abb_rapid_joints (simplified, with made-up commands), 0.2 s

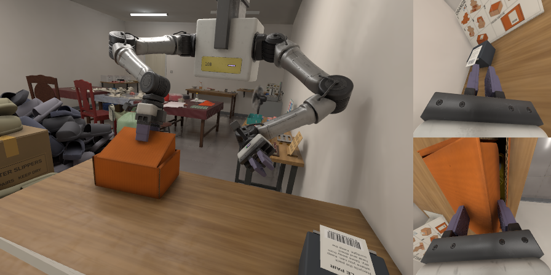R joints 83 17 -109 85 -115 59 -23, 587 -34 133, 32 7 -94, -92 -19 -33, 57. L joints 54 47 -96 97 -27 -85 63, 581 338 129, 88 47 -12, 20 -57 -80, 15. Torso joints 602. Base. Camera 1099 397 351, -88 -38 -30, -42 90 8
T_ROB_R: MoveAbsJ [82.6,17.5,-109.5,85.5,-114.8,59.0,-23.0], v10, fine, tool0;
T_ROB_R: g_MoveTo 57.3;
T_ROB_L: MoveAbsJ [53.5,46.8,-95.6,97.2,-26.8,-84.8,62.9], v10, fine, tool0;
T_ROB_L: g_MoveTo 15.4;
Set_torso [601.5];
Set_base [0.0,0.0,0.0];

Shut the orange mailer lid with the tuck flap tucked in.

T_ROB_R: MoveAbsJ [81.9,13.9,-107.8,76.1,-98.7,65.7,-35.9], v200, fine, tool0;
T_ROB_R: g_MoveTo 55.9;
T_ROB_L: MoveAbsJ [55.8,48.0,-99.5,89.3,-26.5,-83.0,53.2], v400, fine, tool0;
Set_base [0.0,0.1,0.0];
